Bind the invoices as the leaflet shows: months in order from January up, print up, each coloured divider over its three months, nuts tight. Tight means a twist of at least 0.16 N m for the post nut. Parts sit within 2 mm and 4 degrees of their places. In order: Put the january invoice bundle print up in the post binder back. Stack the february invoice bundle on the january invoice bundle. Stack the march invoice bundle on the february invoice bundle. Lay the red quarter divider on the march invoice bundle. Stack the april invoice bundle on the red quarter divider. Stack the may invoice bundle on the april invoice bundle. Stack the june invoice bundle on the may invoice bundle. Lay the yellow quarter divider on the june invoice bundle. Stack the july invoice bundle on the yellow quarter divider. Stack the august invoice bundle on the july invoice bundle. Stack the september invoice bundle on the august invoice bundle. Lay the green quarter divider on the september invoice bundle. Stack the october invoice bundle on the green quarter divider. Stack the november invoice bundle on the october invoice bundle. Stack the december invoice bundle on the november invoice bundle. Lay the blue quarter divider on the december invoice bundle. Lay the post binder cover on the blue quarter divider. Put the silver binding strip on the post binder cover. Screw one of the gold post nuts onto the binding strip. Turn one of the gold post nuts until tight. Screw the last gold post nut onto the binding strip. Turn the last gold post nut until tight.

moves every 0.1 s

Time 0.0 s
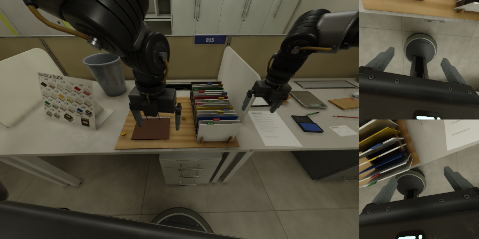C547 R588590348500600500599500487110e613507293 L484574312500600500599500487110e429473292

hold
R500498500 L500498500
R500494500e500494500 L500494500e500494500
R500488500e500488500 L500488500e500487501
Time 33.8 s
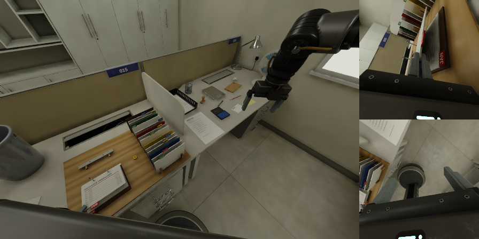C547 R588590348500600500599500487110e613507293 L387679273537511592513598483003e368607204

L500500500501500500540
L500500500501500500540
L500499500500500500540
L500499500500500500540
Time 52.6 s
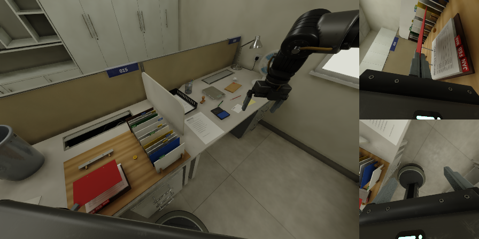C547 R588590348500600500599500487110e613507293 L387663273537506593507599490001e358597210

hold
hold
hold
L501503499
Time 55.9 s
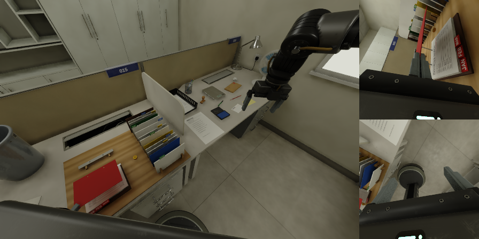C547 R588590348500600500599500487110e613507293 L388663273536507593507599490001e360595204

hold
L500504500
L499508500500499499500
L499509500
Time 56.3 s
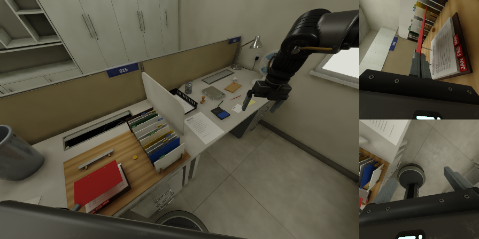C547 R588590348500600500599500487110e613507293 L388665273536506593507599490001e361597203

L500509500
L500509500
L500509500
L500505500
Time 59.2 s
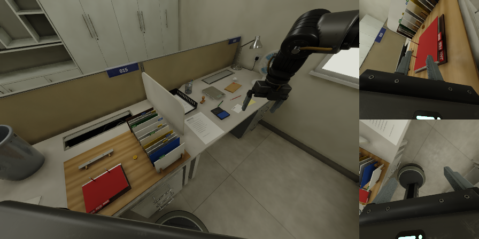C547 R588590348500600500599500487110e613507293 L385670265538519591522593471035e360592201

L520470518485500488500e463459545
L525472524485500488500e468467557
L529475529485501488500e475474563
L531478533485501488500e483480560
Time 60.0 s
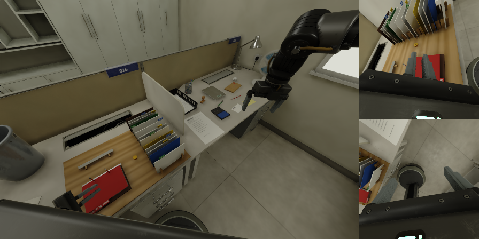C547 R588590348500600500599500487110e613507293 L410651289548543577548560436014e343570243

L538491539487501489500
L537494538487501490500
L538496539486501489500
L538498539486500489500
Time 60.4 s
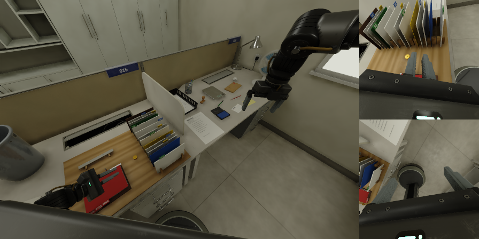C547 R588590348500600500599500487110e613507293 L427648306556549567556538426014e344572249

L538500538486500489500
L537503536485501488500
L534506533484501488500
L532510530487500490500
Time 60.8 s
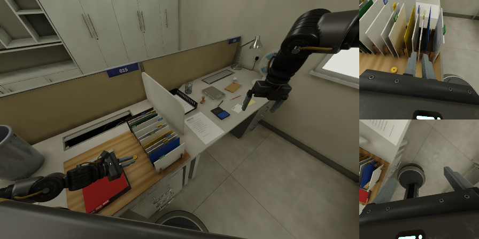C547 R588590348500600500599500487110e613507293 L443649321564552556560511421014e348586254

L530514526491500494500
L526516522495500497500
L522515518
L519514514
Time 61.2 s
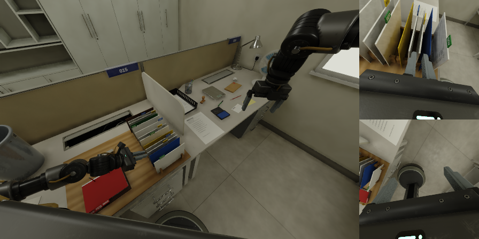C547 R588590348500600500599500487110e613507293 L454656331567553551560500420014e357602260

L515511511
L510508508
hold
hold
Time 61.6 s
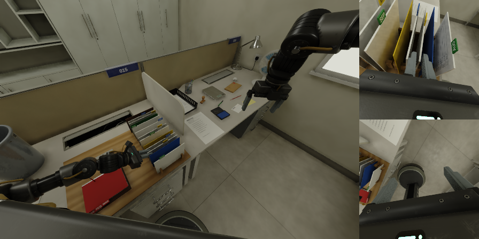C547 R588590348500600500599500487110e613507293 L459659334567553551560501420014e362608262

hold
hold
L500500500500500500486
hold
hold
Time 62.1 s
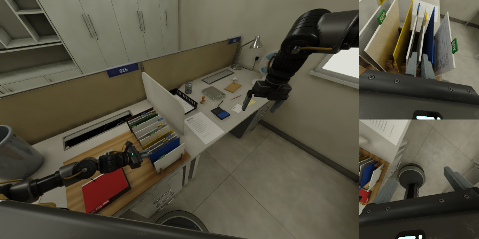C547 R588590348500600500599500487110e613507293 L459659334567553551560501420004e362608263

hold
hold
hold
L499498499
L493492495
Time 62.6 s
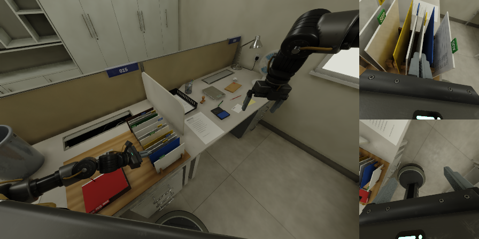C547 R588590348500600500599500487110e613507293 L459659334567553551560501420004e362608262

L486484489
L479477484
L473474479500500499500
L467475475
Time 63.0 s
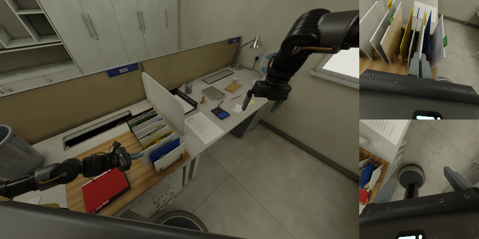C547 R588590348500600500599500487110e613507293 L448649326567553551560500420004e353594259

L463479471
L460487469
L459496469
L458500468
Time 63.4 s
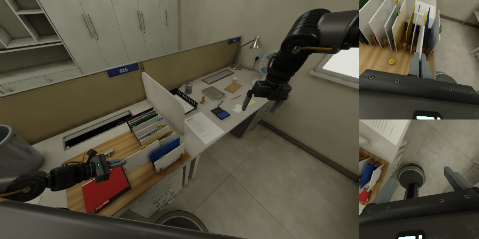C547 R588590348500600500599500487110e613507293 L431644313568553551560500420004e344567255

L457501468
L459501470502500501500
L464500472504500503500
L473496478508500507500
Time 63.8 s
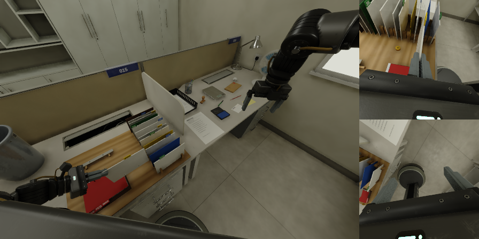C547 R588590348500600500599500487110e614507293 L414644300566553553560505420004e344550260

L482492484513500510500
L487488488515500511500
L488485488515500511500
L488486488515500511500
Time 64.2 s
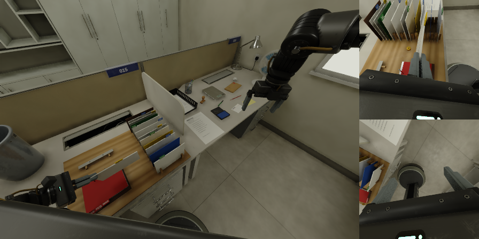C547 R588590348500600500599500487110e613507293 L408638295557551564557532424004e344547261

L488489488516500511500
L487495488516500511500
L487501488515500510500
L488507487515500510500
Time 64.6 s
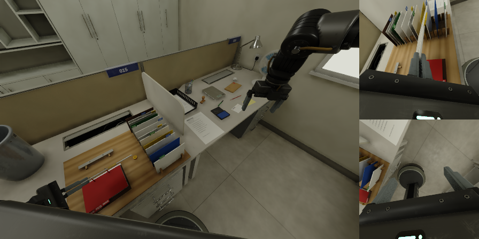C547 R588590348500600500599500487110e613507293 L403637290550544575549557434004e343553257

L488512487515500511500
L488514488515500512500
L488515488515500511500
L488517487515499511500
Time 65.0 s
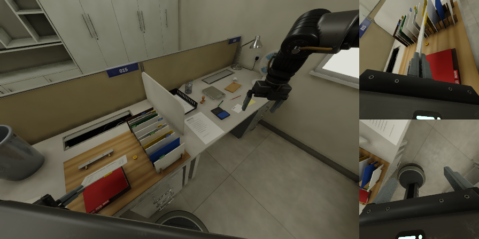C547 R588590348500600500599500487110e613507293 L397643284543533584537578450004e343566246

L489517487515499511500e506533468
L489518488515500511500e508531464
L488521487515500512500e511530461
L488523487515500512500e515532458
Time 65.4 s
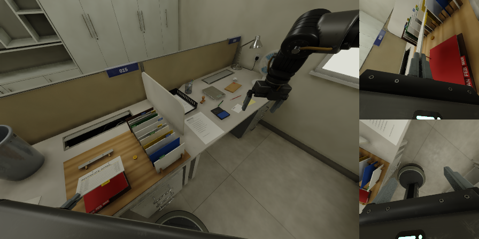C547 R588590348500600500599500487110e613507293 L392652279539520590523592469004e346580231

L489524487515500511500e519532457
L489523487515499511500e524533456
L489521488514499510500e527532459
L493516492508499507500e520522473
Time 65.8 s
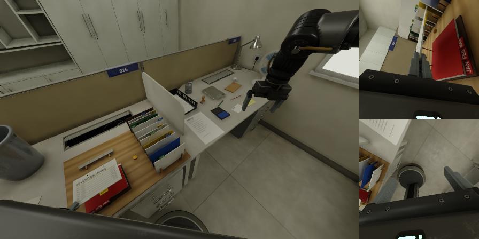C547 R588590348500600500599500487110e614507293 L388661274537507593508599489004e356594213

L497510497e510511488
L500505500e504504495
hold
hold
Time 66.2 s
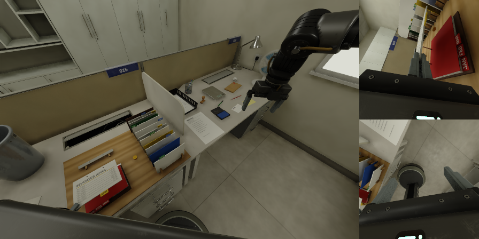C547 R588590348500600500599500487110e613507292 L387663273536507593507599490004e358596209

hold
L501503500501500499500
L501507500502500499500e509509492
L501509500e510510491
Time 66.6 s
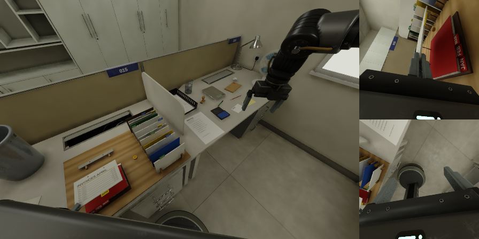C547 R588590348500600500599500487110e613507293 L387665273536506593507599491004e360598208

L500509500e508507493
L500508500e508507494
L500508500e508507494
L500505500e505504496
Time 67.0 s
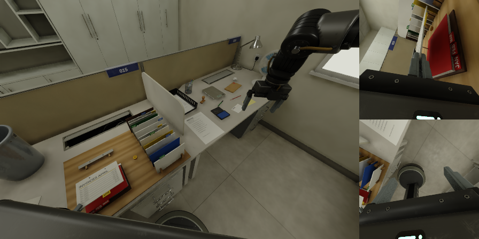C547 R588590348500600500599500487110e613507293 L387669273536506593508599491004e364602205

hold
hold
hold
L500510500
L500520500e518518492
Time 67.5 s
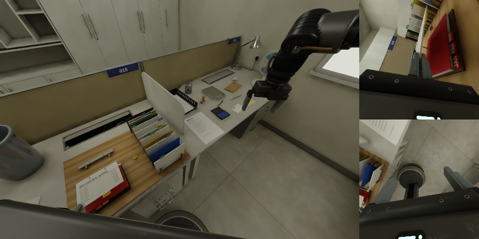C547 R588590348500600500599500487110e613507293 L387671273536506593508599491004e365603205

L500521500499500498500e518517493
L500516500497500497500e510510498
L500510501495500497500e500501501
L500505501495500497500
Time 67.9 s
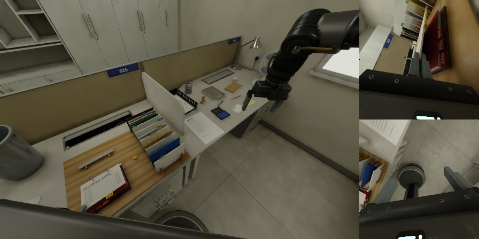C547 R588590348500600500599500487110e613507293 L387678273536508593511599487004e370608203

L499501500497500497500
hold
hold
hold
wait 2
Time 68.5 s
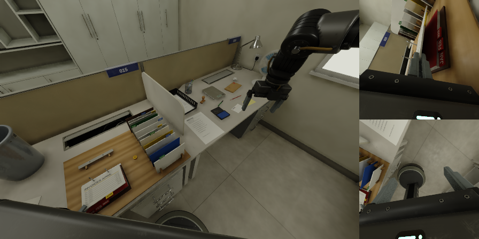C547 R588590348500600500599500487110e613507293 L387679273537510592513598484004e369607203

L500498500
hold
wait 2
L500500500500500500529
hold
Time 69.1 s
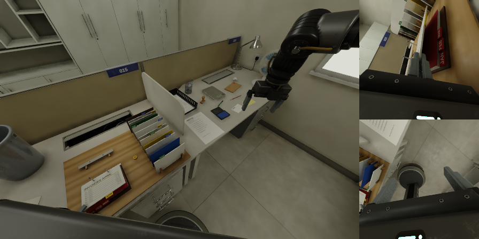C547 R588590348500600500599500487110e613507293 L387679274537511592513598484004e368607203

hold
hold
hold
hold
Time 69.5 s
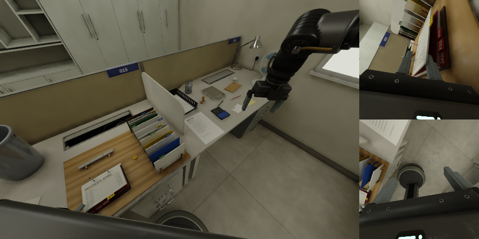C547 R588590348500600500599500487110e613507293 L387678274537510592513598484033e368607203

L498500495
L494500485
L492496478498500499500
L493488478495500497500
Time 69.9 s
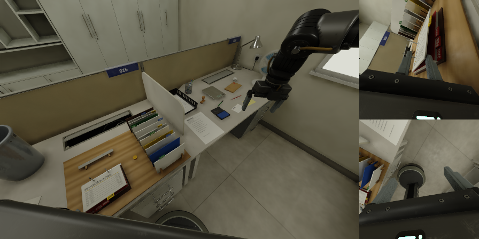C547 R588590348500600500599500487110e613507293 L384677267537512592515597481033e369606200

L495479487492500494500
L500472501489500491500
L506470515487500489481
L512470525485501489500e460456548
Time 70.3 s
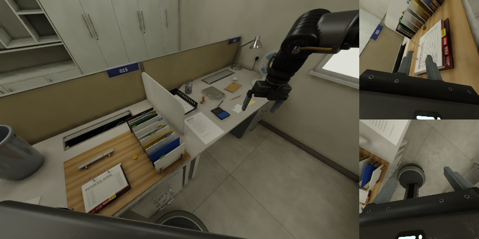C547 R588590348500600500599500487110e614507293 L386665269539523589528590465024e356588205

L515473532485501489500e465464564
L517476538486500489500e474471567
L518479542486500489500e482473564
L519481544487500490500e488473556
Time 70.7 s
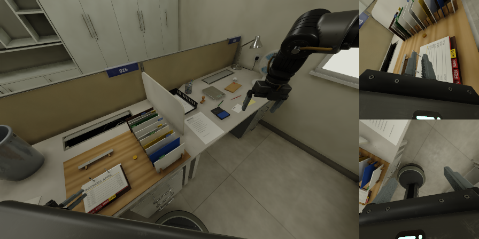C547 R588590348500600500599500487110e614507293 L393655286544535583541574447014e345574233

L520484544488501491500
L521486545488501491500
L522488546488500491500
L522490546488500491500
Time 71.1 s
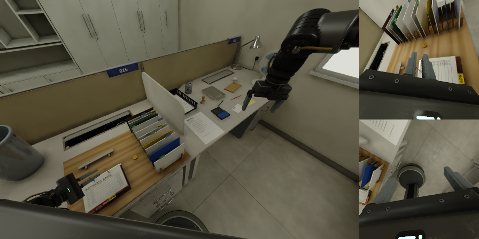C547 R588590348500600500599500487110e613507293 L402650306549543576550557435014e343564250

L522492545488501491500
L523493546488501491500
L523496545488500491500
L524497545488500491500
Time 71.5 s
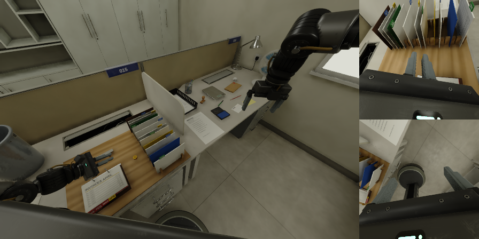C547 R588590348500600500599500487110e613507293 L411648323555548568555540427014e343564254

L525499545487500491500
L525502544486501490500
L525505542485500489500
L526506538485500489500
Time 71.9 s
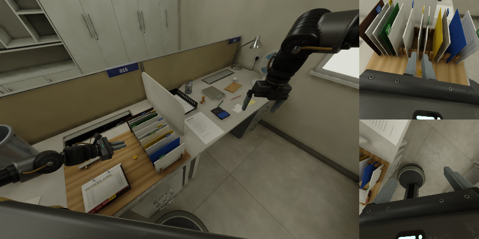C547 R588590348500600500599500487110e614507293 L424649344564552557560513421014e348583256

L527510531488501492500
L527513526492501495500
L524516521496500498500
L521515516
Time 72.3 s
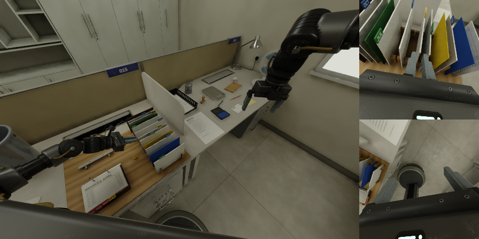C547 R588590348500600500599500487110e613507292 L435655355568553551560500420014e357599266

L519513512
L514511510500500500500
L509508507
hold
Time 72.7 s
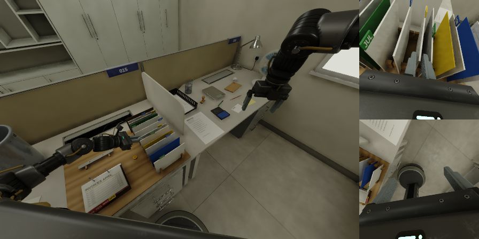C547 R588590348500600500599500487110e613507293 L440659359568553551560500420014e363606270

hold
hold
hold
L500500500500500500486
hold
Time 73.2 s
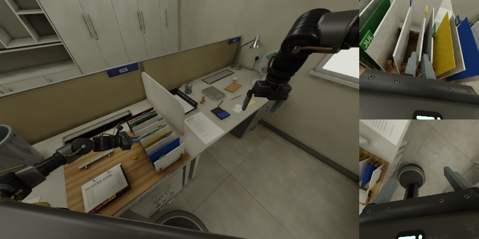C547 R588590348500600500599500487110e613507293 L440659359568553551560500420014e363606271

hold
hold
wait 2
L499498499
L494491495
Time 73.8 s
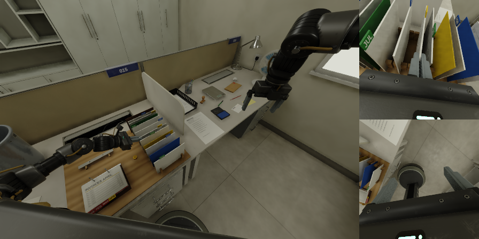C547 R588590348500600500599500487110e613507293 L440659359568553551560500420003e363606271

L487483490
L479476484
L473471479
L468468476
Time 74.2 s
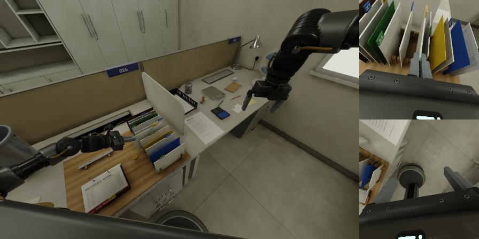C547 R588590348500600500599500487110e613507293 L431649353567553551560500420003e354595265

L465469474
L463473472
L462478470
L461484469e493410512
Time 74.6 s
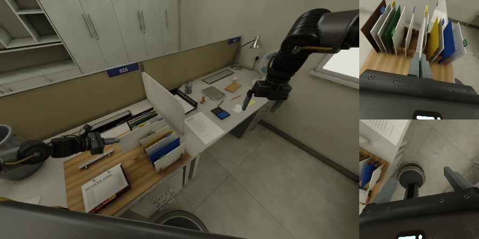C547 R588590348500600500599500487110e614507293 L415638341567553551560500420003e344565258

R501500500 L460489469e502423519
L458493469e506445514
L458495469502500501500
L467498471507500505500
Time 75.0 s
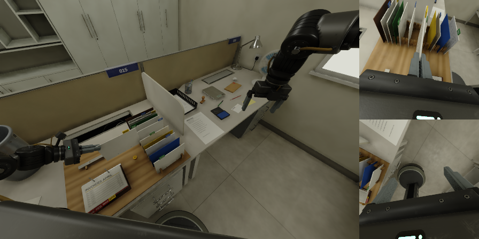C547 R588591348500600500599500487110e613507292 L398634327568553551560501420003e345539264

L478499474513499509500
L486500475515499511500
R500500500 L489500474515500512500
L491502473515501512500
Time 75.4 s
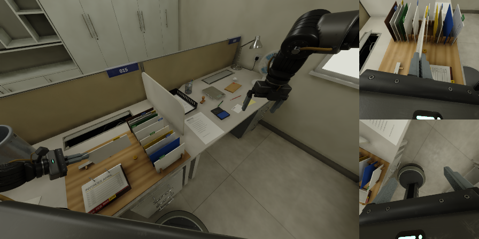C547 R588590348500600500599500487110e614507293 L391634316559552562558527423003e346536263

L492504472516500511500
L493506472516500511500
L495508471515500511500
L497510472515500511500
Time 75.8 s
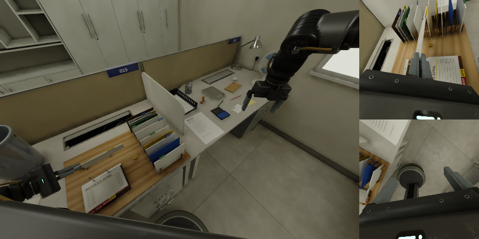C547 R588590348500600500599500487110e614507293 L387636304551545573551553432003e344544259

L498512472515500511500
L498514472516500511500
L499515473515500511500
L500513478512500509500
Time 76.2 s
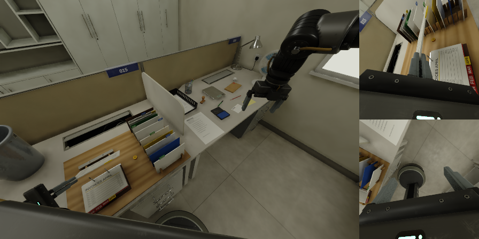C547 R588591348500600500599500487110e613507293 L386642292544536583540575447003e342561251

L501511485509501506500
L501509488508500505500e502521479
L501509487509500506500e502518472
L500513482511500509500e505524463
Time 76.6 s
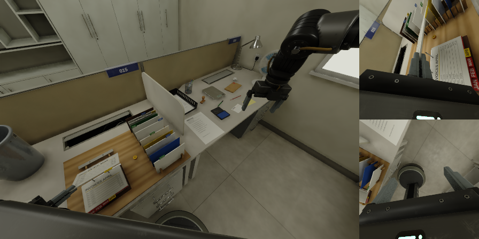C547 R588590348500600500599500487110e613507292 L387646285541528586532584457003e343570241

L500518479514500510500e510531457
L501522479515499511500e516537452
L501524481515499511500e521538450
L502524484515500511500e526538452
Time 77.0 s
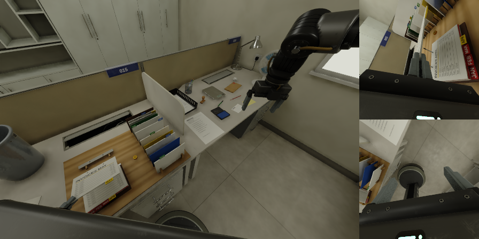C547 R588590348500600500599500487110e614507293 L387655277538515591517596477003e350585222

L502522488514500511500e528535459
L502517493509499507500e522525472
L501511497e512512487
L500505500e504503496
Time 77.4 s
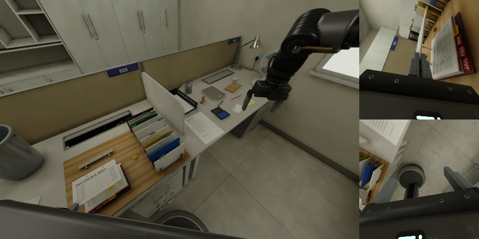C547 R588590348500600500599500487110e613507293 L387663273536506593507599490003e358596209

hold
hold
hold
L501503499501500500500
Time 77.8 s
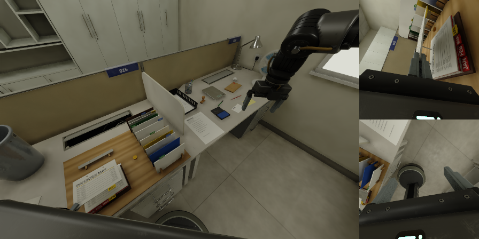C547 R588590348500600500599500487110e613507293 L387663273536507593507599490003e359596209

L501507499e508508493
L501509500501500500500e509509491
L500509500e509508492
L500508500e508508494
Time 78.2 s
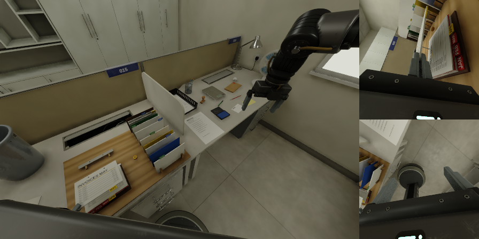C547 R588590348500600500599500487110e613507293 L387667273536506593507599491003e362600206

L501508500e507507495
Le505505496
L500501500
hold
